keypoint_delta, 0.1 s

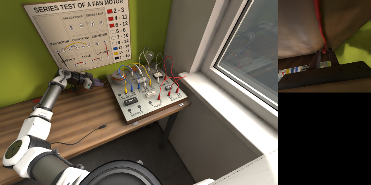R -246 552 590, 61 64 47, -61 0 79, 27. Base. Camera 567, 0 74 68, 100 0 0

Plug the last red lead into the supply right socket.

R500502500484500520516500480 B500500500
